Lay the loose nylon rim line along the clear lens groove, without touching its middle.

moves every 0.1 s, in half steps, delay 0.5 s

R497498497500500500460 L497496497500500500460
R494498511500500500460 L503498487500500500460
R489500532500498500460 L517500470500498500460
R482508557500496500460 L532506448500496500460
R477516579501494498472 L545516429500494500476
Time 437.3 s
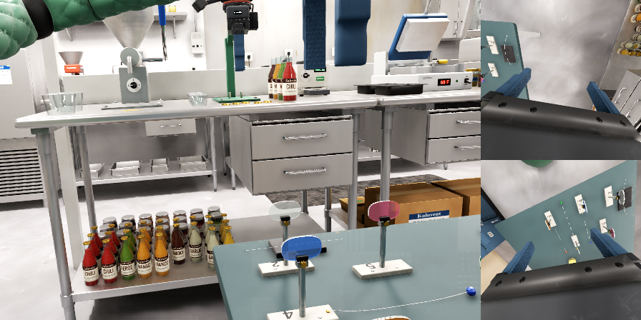C511 R518499336500600500498500600110e503463212 L499497482500600500498500600110e373457496

R475524591501494498500 L551524418500494500500
R472528591500494500500e516508598 L553530416501494498500
R472532588500494500500e512512593 L551534418500494497500
R472536588501494498500e511518594 L550538420498494499500
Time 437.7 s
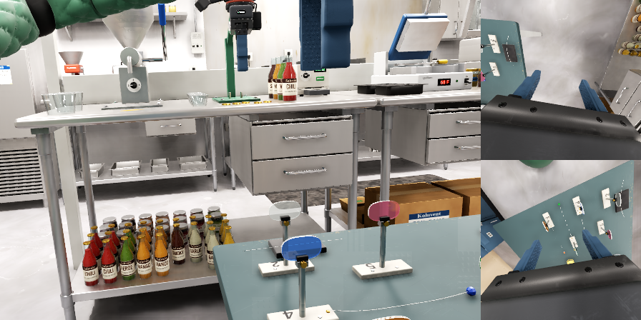C511 R516499341500600500497500600070e504463215 L501497478500600500497500600065e375456495

R473540587501494498500e509526593 L549542421498494499500
R475544585503494500500e507528593 L549546421500494497500
R475546585502494501500 L549550421
R474548582501494498500 L548552423498496499500
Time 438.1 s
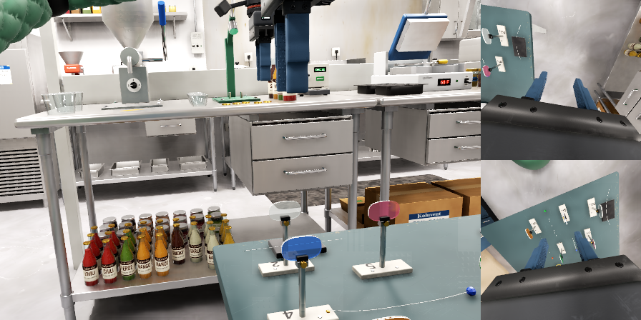C511 R512505360500600499493501600052e508464232 L513504461499600501493499600052e387445490

R476550581501496498500 L547554427498494499500
R474552579501496498500 L547554427498494499500
R477554576501494498500 L545556429500494497500
R478554575 L543558432500494497500
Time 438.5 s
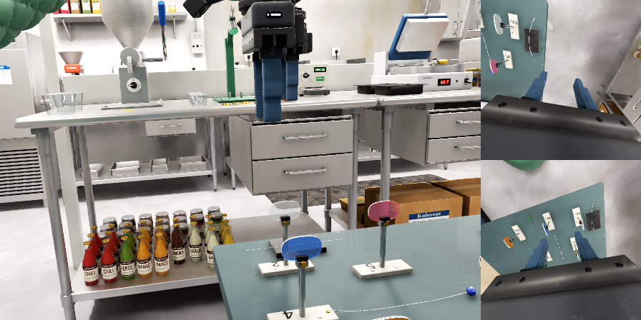C511 R507515379500600500488500599052e509467251 L523514445500600501488499599052e402436483

R479546563503496500500 L536550439
R482534547 L527538455498498499500
R490518525500498500500 L514520473498498499500
R495504509 L503504490
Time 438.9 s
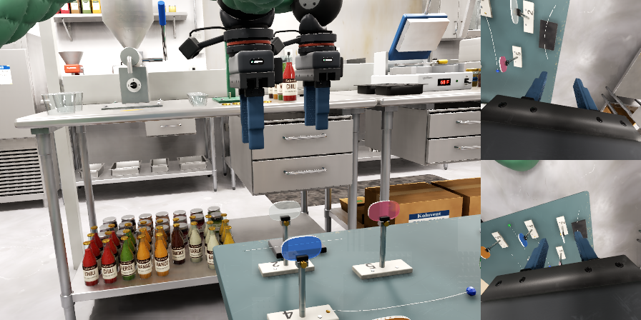C511 R502527397500600499485501599052e509472269 L534526430499600500485499599052e420432475

hold
hold
hold
hold
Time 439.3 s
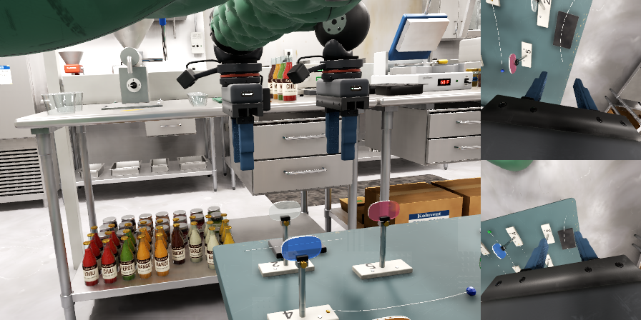C511 R498536409500600500482500598052e507478282 L541537419499600500482500598052e434430467

L498496499
R497494497 L497494497
L497492497
hold
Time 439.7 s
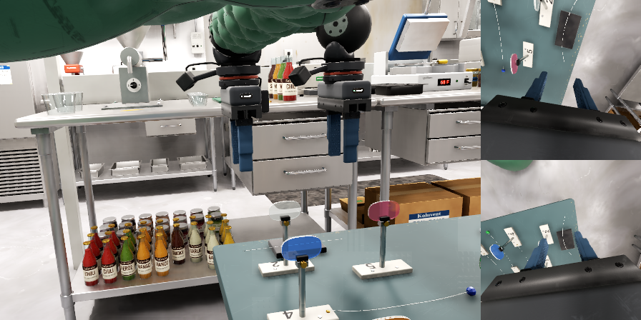C511 R498537410500600500482500598052e507479284 L541537418500600500482500598052e435431467

hold
hold
R500512500500506500474 L497512500500494500474
R502528501501516498500 L496528502500488500500
R503548505501526498500 L495548503500482500500
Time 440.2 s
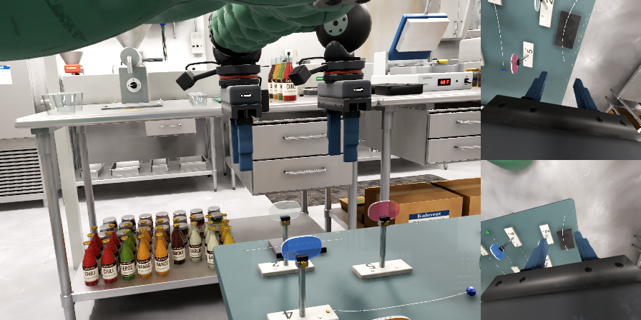C511 R498536410500600500482500598052e507479284 L541536418500600500482500598052e435431467

R505560507500530500500 L493560505500476500500e534516489
R503568505500534500500 L493568505500474500500e539516488
R503568503500534500500 L496566502501474498500e540520489
R502564501503534500500 L496564499501474498500
R499568502503534500500 L496568499500474500500
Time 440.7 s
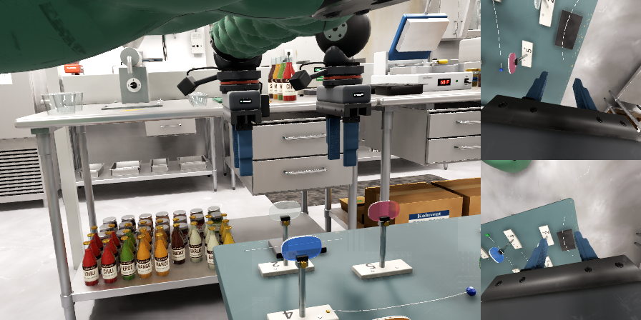C511 R498540410500600500487500599044e507480284 L541540418500600500478500597040e436431467

R498570499500530500500 L497570500500478500500
R498570499500524500500 L497568500500482500500
R498550499501514498500 L498550499501490498500
R498528499 L497528497501496498500
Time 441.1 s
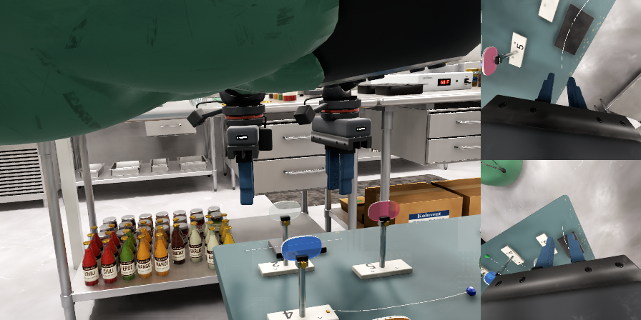C511 R500554412500600500511500599026e507486286 L541554420500600500460500592026e441433465

R497508497500500500500 L497508497
hold
R498498499
R498498499
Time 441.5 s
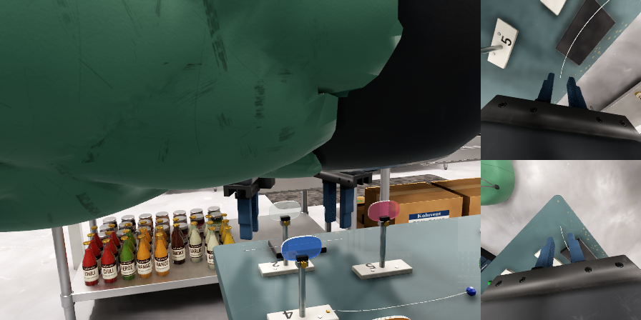C511 R500569412500600500533500595026e508494287 L540569420500600500446500584026e448437462

hold
R498498499 L500498497
R498502499 L498500496
R498504499 L498502496
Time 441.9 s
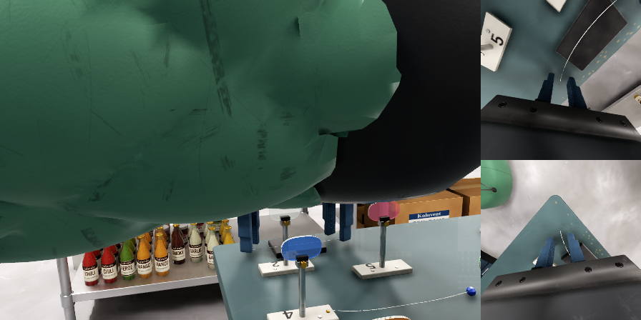C511 R500573412500600500535500594026e508496288 L540574420500600500444500583026e450438462

R498504499 L497504497
R498504499 L497504497
R498502499 L498502499
R498502499 L498502499
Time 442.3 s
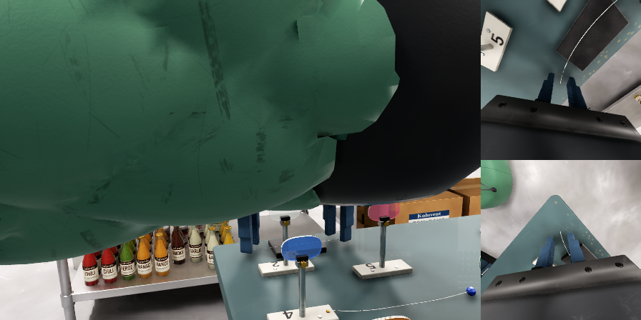C511 R500574412500600500535500594026e508497288 L540574420500600500444500583026e450438462

R498502499 L498502499
R498504499 L498502499
R498496499 L498496499
hold
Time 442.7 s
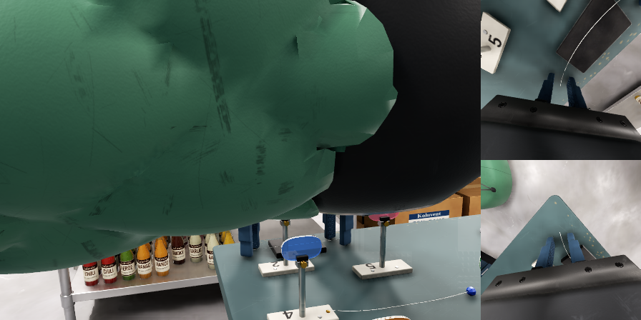C511 R500576412500600500535500594026e508497288 L540576419500600500444500583026e451439461

hold
hold
hold
hold
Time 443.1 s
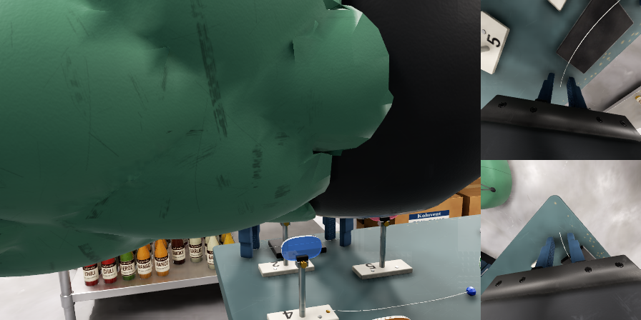C511 R500576412500600500535500594026e508498288 L540576420500600500444500583026e451439462

R498496499500500500474 L498496499500500500474
hold
hold
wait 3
L497494497
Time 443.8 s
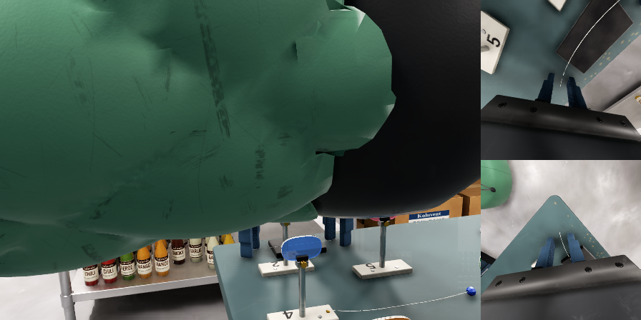C511 R500576412500600500535500594026e508498288 L540576420500600500444500583026e451439462

R498488496 L497488497
R497480497 L498480499
R498472499 L500472497
R498474499 L498472499
R498482499 L498482499
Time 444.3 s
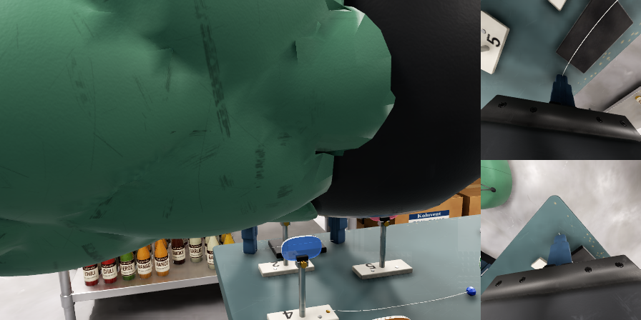C511 R500576412500600500535500594000e508498288 L540576420500600500444500583000e451439462

L498492499
hold
hold
R498476496500494497500 L497476497499504504500
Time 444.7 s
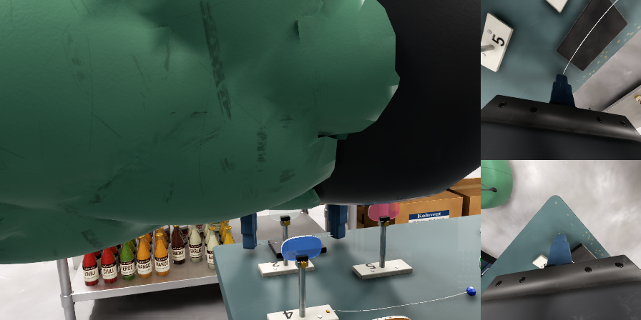C511 R500573412500600500535500594000e508496288 L540573419500600500444500583000e450438462

R498452496501486496500 L497452497497510510500
R497426497501476493500 L498428496492518516500
R497412495499470492500 L498412496491522521500
R495404491499468492500 L496404492491524524500
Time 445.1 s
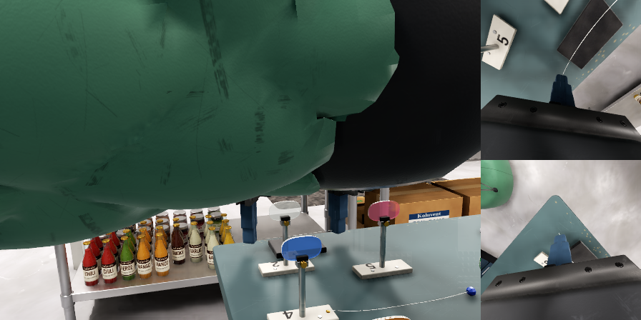C511 R500571412500600500535500594000e508495288 L540571420500600500444500583000e449438462

R491404482499468492500 L493406484490524525500
R479424460499468492500 L480426461490524525500
R468452438499468492500 L465452438491524524500e530516488
R459480423499468492500 L459482423491524524500e539534493
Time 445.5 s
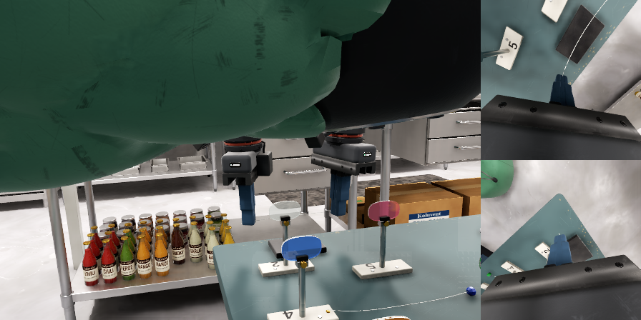C511 R500560412504600501522499597000e507490287 L540560419491600497452499588000e446438464

R458502425498472493500 L460504426491522521500e547534487
R468516448498482496500 L472516449494512513500e541524484
R480520474 L486518476498504506500
R489512491 L495512493
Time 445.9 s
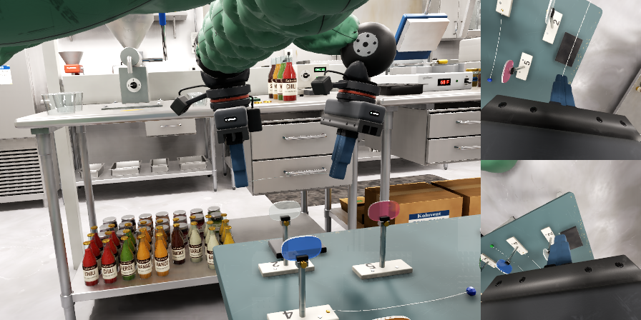C511 R497543406510599501498499600000e507478282 L537543414473596493469498595000e446436463

hold
R497498497
hold
R498498496 L503496497
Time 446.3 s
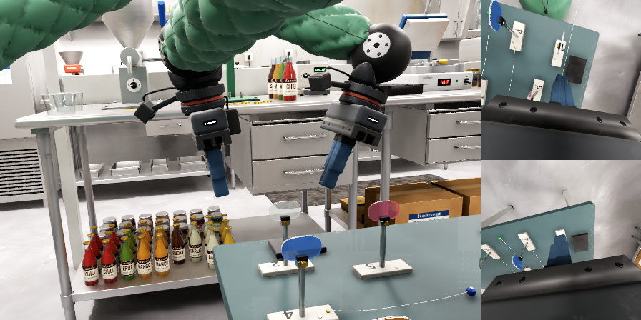C511 R489545393514599503481500598000e509475270 L530545401460591493481500598000e452440462

R508500494 L512500494
R518504491 L520502491
R518508491 L519504490
R511508493 L512506492
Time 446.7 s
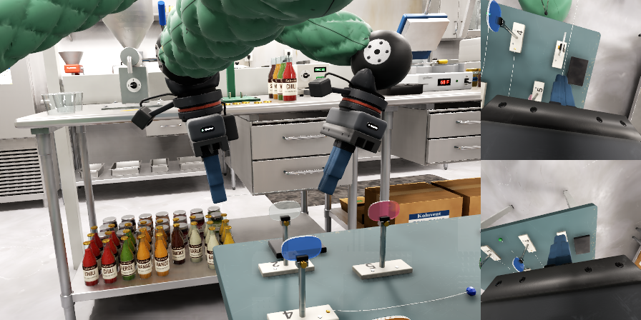C511 R489546393514599503481500598000e509475269 L530546401460591492482500598000e453441461

R503508497 L505508497
R498510499 L501506498
R497510497 L500506500
R497508497 L500506500
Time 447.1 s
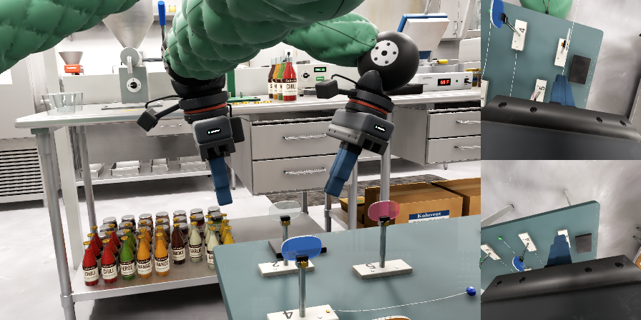C511 R492546392514599503481500598000e510476268 L533547399459591492481500598000e455441460

hold
hold
hold
hold
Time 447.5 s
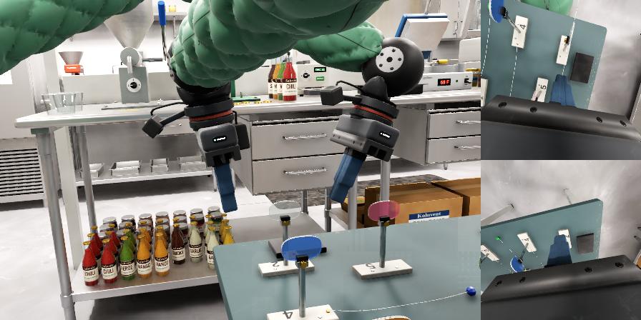C511 R493549391514599503481500598000e510478267 L534549399460591492481500598000e457442459

L500496497
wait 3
R497494500 L500492500
R497490500 L499488502
R496488502 L497486500
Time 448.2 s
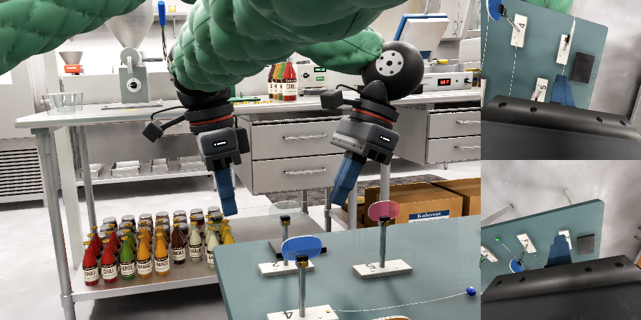C511 R493550391514599503481500598000e510478267 L534551399460591492481500598000e457442459

R496488499 L498488499
hold
R498496499
R497502500 L498500499
R496506499 L498504499
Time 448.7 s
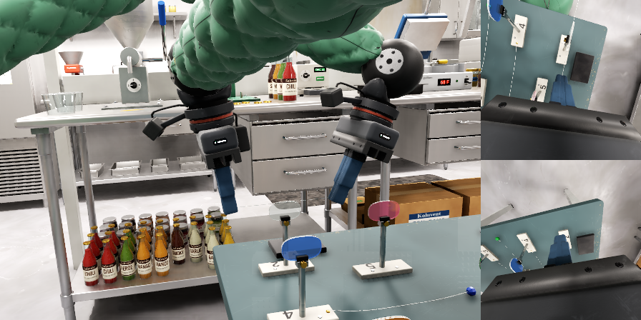C511 R493549391514599503481500598000e510478267 L534550399460591492481500598000e457442459

R497506497 L498506499
R498504499 L500504497
hold
hold
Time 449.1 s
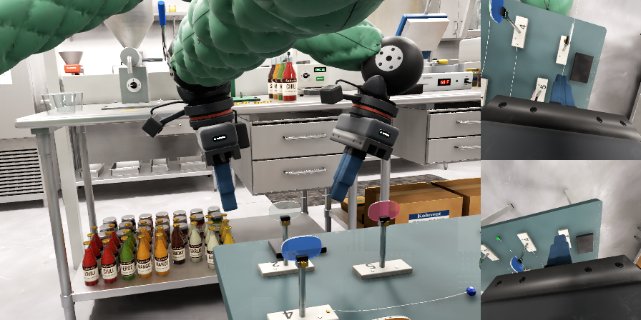C511 R493548391514599503481500598000e510477267 L534549399460591492481500598000e456442459

R497496497
hold
L500496500
R497496500 L499496502
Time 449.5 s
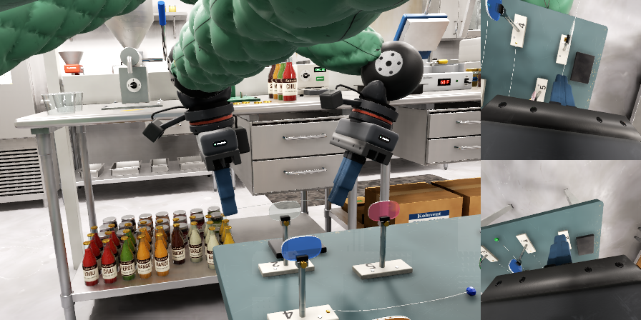C511 R493550392514599503481500598000e510478268 L534551399460591492481500598000e457442459

R496496502 L496496505
R495496503 L498496506
hold
R497496500 L499498502
L498498499
R498500496 L500500497
R499504494500502500500 L499502494501502498500
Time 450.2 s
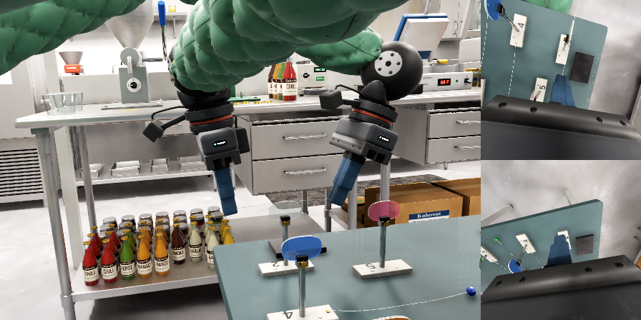C511 R493550392514599503481500598000e510478268 L534551399460591492481500598000e457442459

R498506493 L501504493
R498506493 L499504492
R499506494 L498506496
R500506497 L497506497
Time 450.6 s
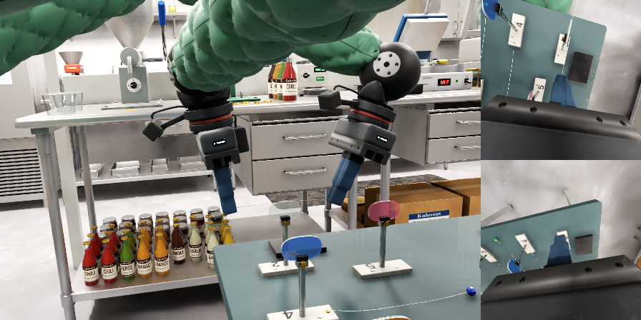C511 R493550393514599503481500598000e510478269 L534551400460591492481500598000e456443460

R500506497 L497506500
hold
R498500499 L498500499
hold
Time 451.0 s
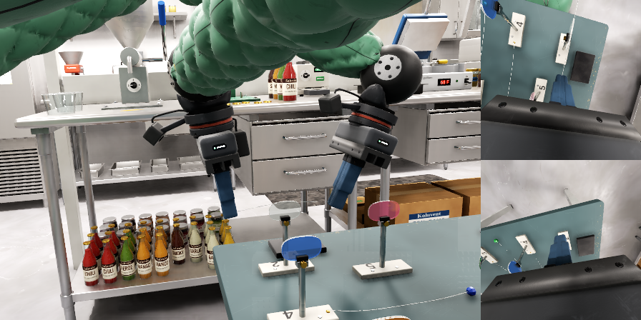C511 R493552392514599503482500598000e510479268 L534552399460591493482500598000e457443459

R497498497
hold
L498496499500500500518
hold
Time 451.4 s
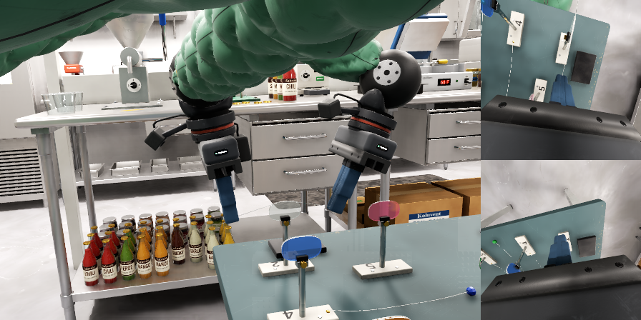C511 R493553391514599503482500598000e511480268 L534554399460591493482500598000e458443459

hold
L498498499
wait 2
R500496497500500500518
L498492499
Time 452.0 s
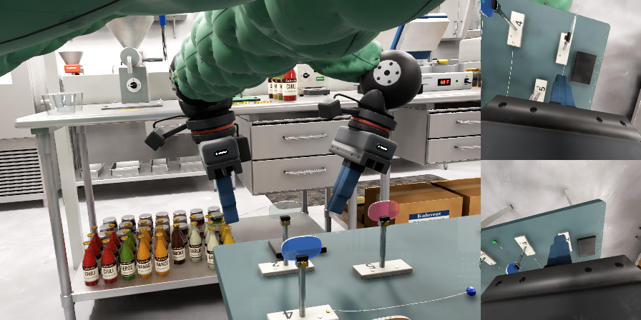C511 R493553392514599503482500598000e511480268 L533554399460591493482500598000e458444459

R498498499500500500520 L500488500500500500506
L501480498
R497494497500500500512 L503472500500500500518
R494474498 L506456499
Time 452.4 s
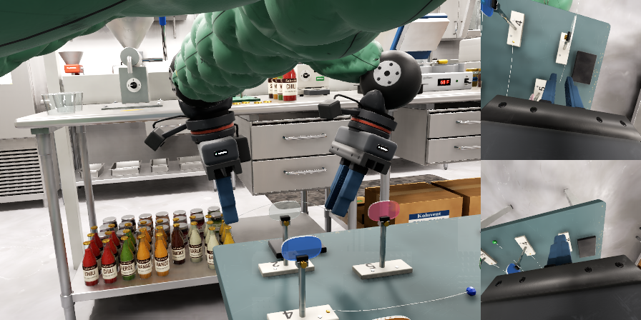C511 R493553391514599503482500598000e511480268 L534554399460591493482500598018e458444459

R490450497500500500534 L507442498501500498534
R487422497 L507426498
R485404496 L506422499
R488416496 L504436501
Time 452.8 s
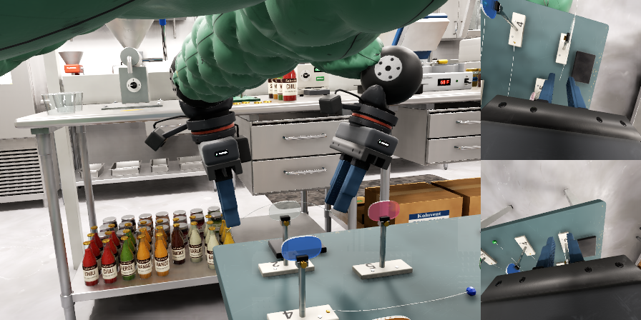C511 R493553392514599502482500598034e511480268 L534552399460591493482500598034e457443459

R493440499 L501456498e506512502
R497468500 L501476498e511520506
R498488499
L498496499
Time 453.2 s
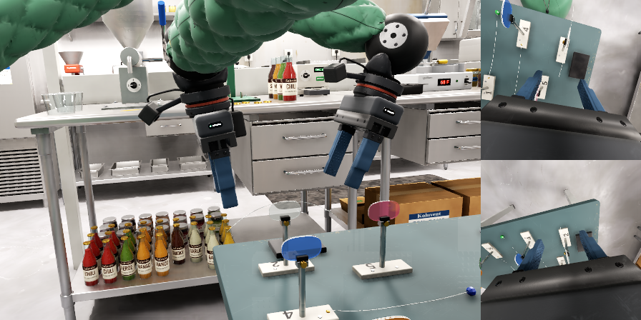C511 R491539391514599502482500598070e509472267 L536537399461592493482500598070e453437458

hold
R497496497
hold
hold
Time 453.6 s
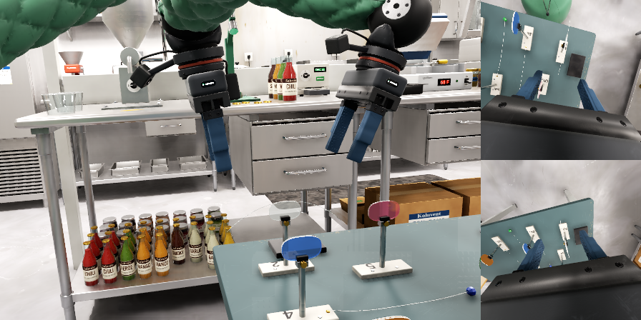C511 R490531391514599502482500598070e508468267 L537531400460592493482500598070e452438459

hold
hold
hold
hold
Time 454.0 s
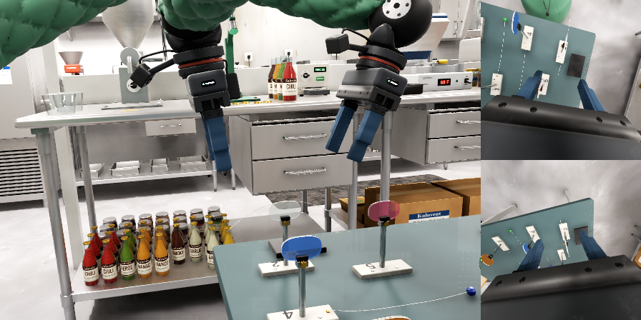C511 R490531391514599502482500598070e508468267 L536531399460592493482500598070e452437459

hold
hold
hold
hold
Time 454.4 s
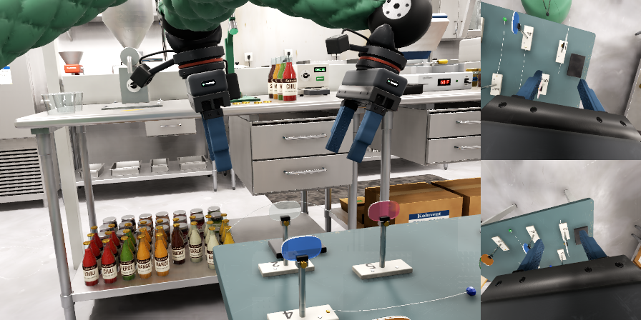C511 R490531391514599502482500598070e508468267 L537531400460592493482500598070e452438459

hold
hold
hold
hold
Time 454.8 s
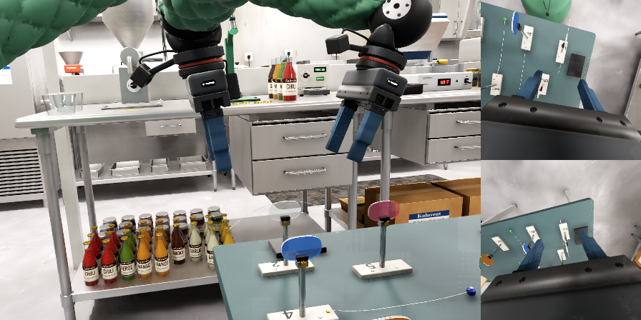C511 R490531391514599502482500598070e508468267 L537531399460592493482500598070e452438459

done
